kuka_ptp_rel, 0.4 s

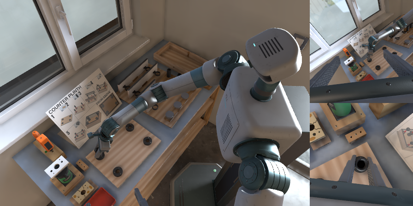R joints 46 15 -58 79 -150 74 35, 728 -48 66, 42 12 -90, 28 -96 0, 31. L joints 27 58 16 122 -69 81 -31, 503 322 547, 44 -80 -41, -90 -38 -21, 128. Torso joints 835. Base. Camera 383 482 1205, 2 -62 -78, -100 -4 0

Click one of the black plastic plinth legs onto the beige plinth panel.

R: PTP_REL {A1 0.55, A2 0.17, A3 0.21, A4 0.90, A5 0.43, A6 1.14, A7 0.14}
R: GRIP(0.0)
L: PTP_REL {A1 0.12, A2 0.01, A3 -0.13, A4 -0.09, A5 -0.01, A6 0.00, A7 -0.01}
